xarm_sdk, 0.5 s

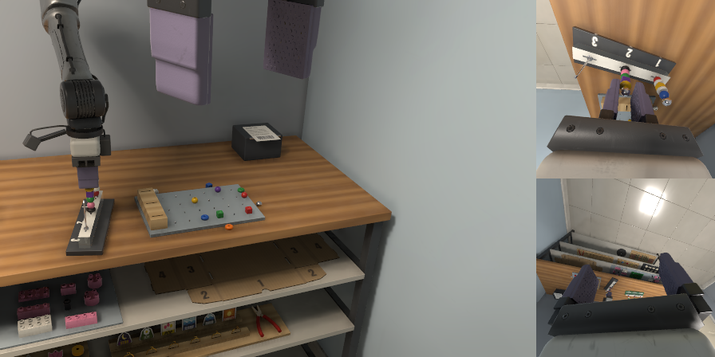R 632 -125 528, 0 0 -100, 0 -100 0, 94. L -9 158 117, 0 0 -100, -82 57 0, 21. Base. Camera 855 -385 610, -54 73 -43, 78 62 8
right.set_servo_cartesian([632.3, -124.8, 528.0, 180.0, 0.0, 0.0])
right.set_gripper_position(850)
left.set_servo_cartesian([-9.3, 158.1, 117.4, -179.9, -0.1, -124.8])
left.set_gripper_position(187)
base.move(0.0, 0.0, 0.0)

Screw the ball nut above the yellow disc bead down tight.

left.set_servo_cartesian([-9.3, 157.8, 117.4, -179.9, -0.2, -124.7])
left.set_gripper_position(0)
